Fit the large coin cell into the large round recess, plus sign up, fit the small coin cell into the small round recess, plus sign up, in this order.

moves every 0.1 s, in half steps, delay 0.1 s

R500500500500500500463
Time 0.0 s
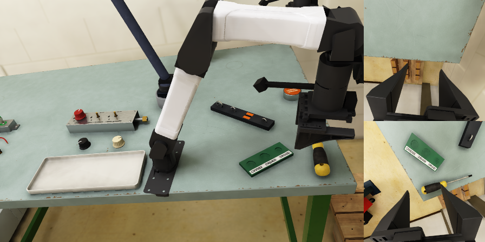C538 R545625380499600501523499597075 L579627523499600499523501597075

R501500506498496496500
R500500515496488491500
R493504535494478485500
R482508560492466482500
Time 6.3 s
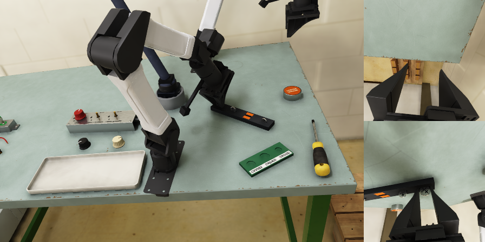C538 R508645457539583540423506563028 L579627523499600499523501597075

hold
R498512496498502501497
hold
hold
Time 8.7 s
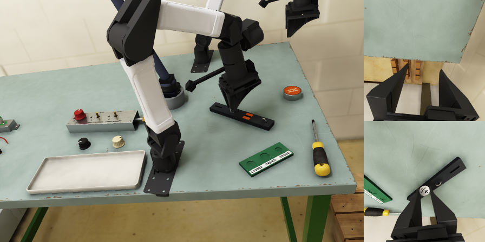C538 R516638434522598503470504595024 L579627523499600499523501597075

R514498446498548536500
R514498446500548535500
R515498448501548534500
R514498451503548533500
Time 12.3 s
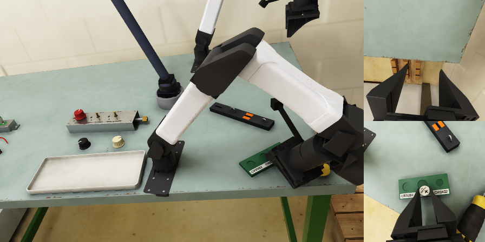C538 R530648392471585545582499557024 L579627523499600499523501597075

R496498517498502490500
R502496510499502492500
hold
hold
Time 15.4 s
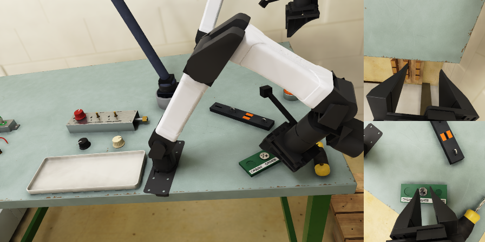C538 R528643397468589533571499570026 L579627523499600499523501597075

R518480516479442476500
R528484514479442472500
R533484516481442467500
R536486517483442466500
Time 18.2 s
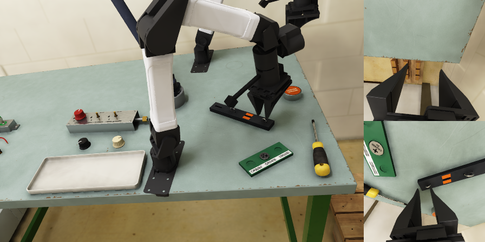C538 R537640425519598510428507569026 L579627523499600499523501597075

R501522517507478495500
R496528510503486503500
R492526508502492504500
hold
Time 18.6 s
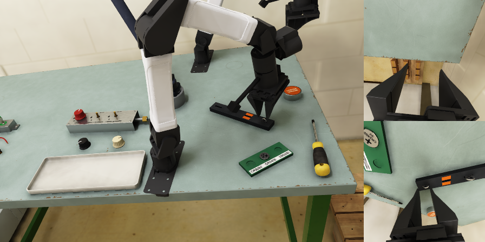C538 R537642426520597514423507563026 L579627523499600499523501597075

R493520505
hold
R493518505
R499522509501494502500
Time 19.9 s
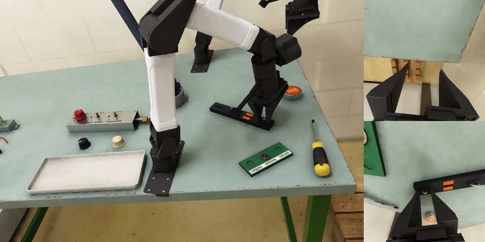C538 R538647428520597515420507560026 L579627523499600499523501597075

hold
R493516505500496504497
hold
hold
R493516505500496504497
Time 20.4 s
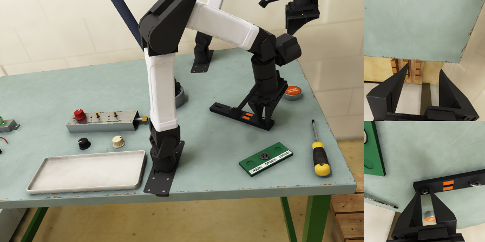C538 R538647428520597515420507560023 L579627523499600499523501597075

hold
R493516505500496504497
hold
R493516505500496504497
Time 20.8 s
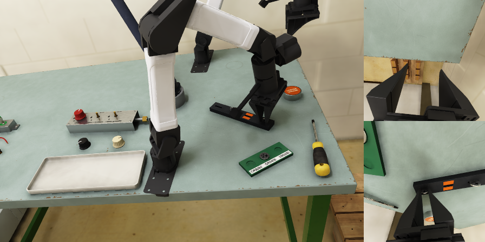C538 R538647428520597515420507560017 L579627523499600499523501597075

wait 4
R490486502
R486460497498496505500
R482448488489494511500
R480442478481494517500
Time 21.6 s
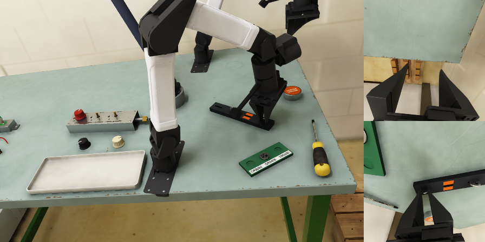C538 R538647428519597515420507560015 L579627523499600499523501597075

R489442468472490521500
R493454457462486527500
R494472450454484535500
R494488446449484539500
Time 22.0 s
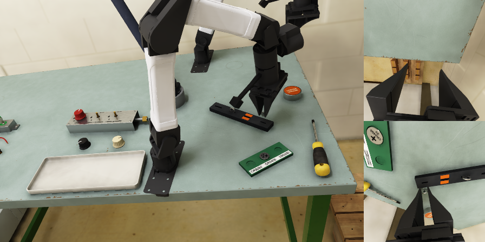C538 R537639426515598510419506558015 L579627523499600499523501597075

R495494443447484540500
R497490442447484538500
R501488445448482535500
R505488446447482533500
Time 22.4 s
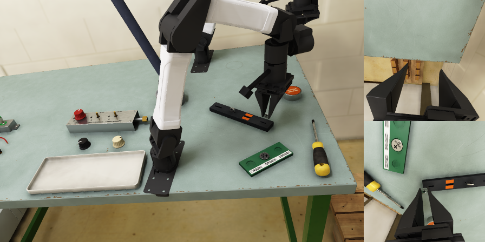C538 R538639421499600492415504553015 L579627523499600499523501597075

R507492449447480533500
R509494450449480533500
R515500453449482528500
R518506451454482524500
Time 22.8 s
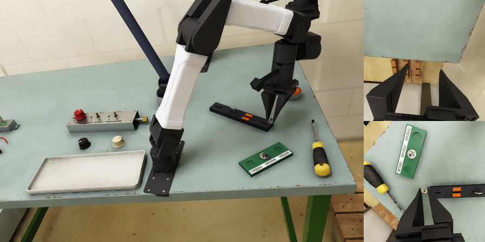C538 R540639416488595473412502548015 L579627523499600499523501597075

R511514445457484522500
R502522438462486523500
R500532439
R502538443481494512500
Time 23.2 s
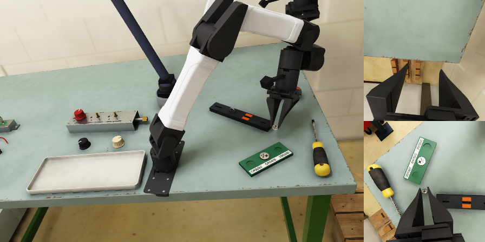C538 R541641410480588456410501543015 L579627523499600499523501597075

R501526452491498504500
R504512464497500499500
R508502477500500496500
R509496490
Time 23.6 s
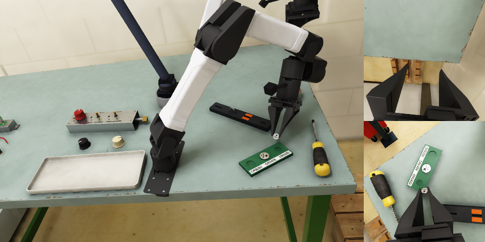C538 R541643404477584451409500543015 L579627523499600499523501597075

hold
hold
R509498485498496494500
R510502476
R507508466495496493500
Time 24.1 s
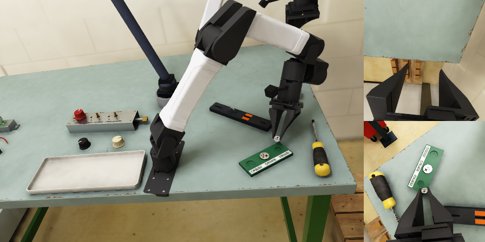C538 R541644403477584451410500543015 L579627523499600499523501597075

R507510460494496496500
R504506464
R506500473496498495500
R506496482
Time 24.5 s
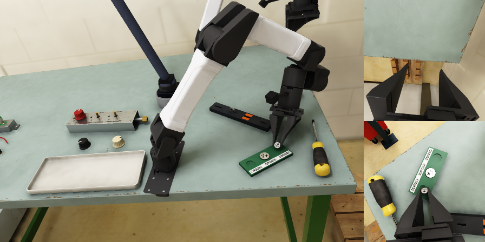C538 R540647399476583449410500543015 L579627523499600499523501597075

hold
hold
hold
hold
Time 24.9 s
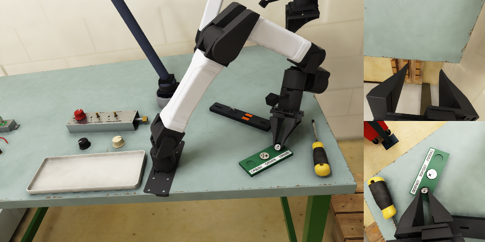C538 R540647399476582449410501543015 L579627523499600499523501597075

R504490490
R503490486498500496500
R502490484
R502488484
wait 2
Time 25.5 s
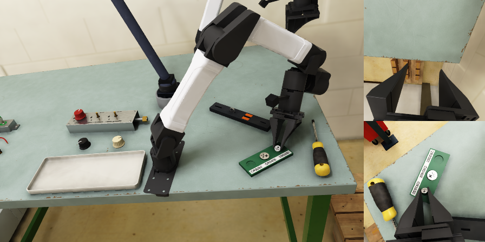C538 R540647398475582449410500543015 L579627523499600499523501597075

R505488491
hold
hold
R502500490498498501500
R500508489497498503500
R498510490496498506500
R498510490
hold
hold
hold
R498510490
hold
hold
hold
hold
hold
hold
R498512490
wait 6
R498512490496498506505
hold
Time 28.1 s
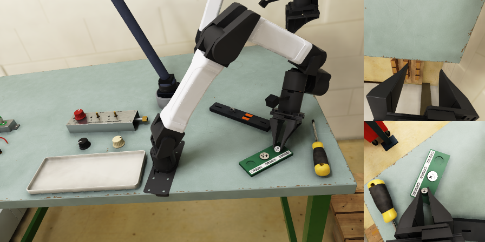C538 R540647397475582449410500544015 L579627523499600499523501597075

hold
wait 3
R500476489497498503500
R499446494498498501500
R503426503500498496500
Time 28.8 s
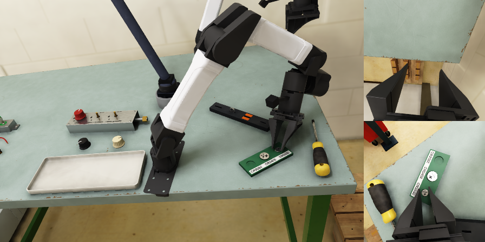C538 R540648397475582448410499544020 L579627523499600499523501597075

R508408514504498490530
R510398518505492485500
R506396515506486482500
R500408515504482483500
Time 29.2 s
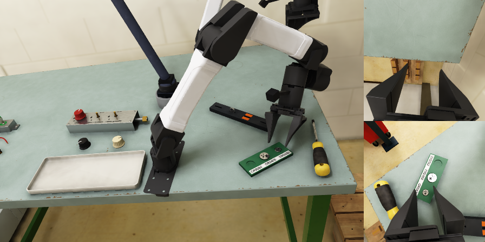C538 R540641398476582449410500543050 L579627523499600499523501597075

R499426513503482486500
R499444509
R499462503499490494500
hold
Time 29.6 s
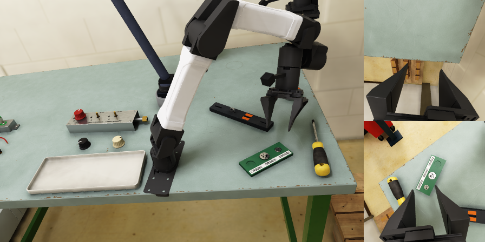C538 R541631400485585450408507538050 L579627523499600499523501597075

hold
hold
hold
hold
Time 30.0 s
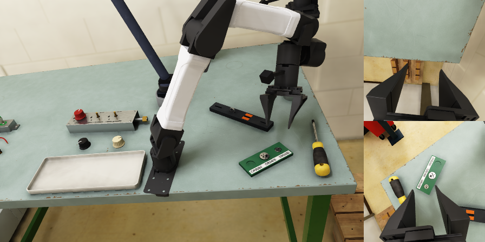C538 R541630401486585450408507538050 L579627523499600499523501597075

hold
hold
hold
hold
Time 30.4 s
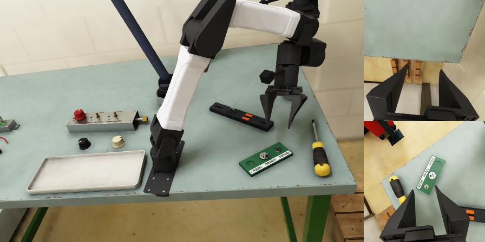C538 R541630401486585450408507538050 L579627523499600499523501597075

done
